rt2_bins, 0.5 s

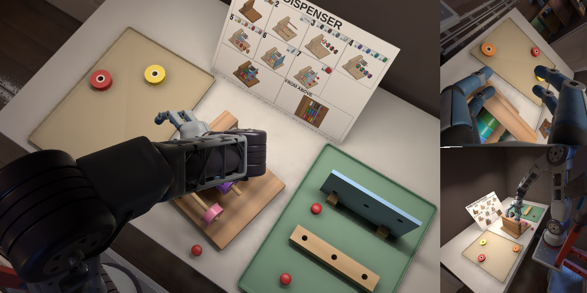R 654 68 227, -4 73 -69, 72 50 48, 65, tips 19 -41 146, 18 41 146, -18 40 146, -18 -41 146. Base. Camera 414 -245 1124, 30 22 -93, 57 -82 -1

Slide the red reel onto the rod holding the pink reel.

0 152 218 117 76 105 168 122 128 128 128 128 128 128 128 128 128 128 128 128 128 128 128
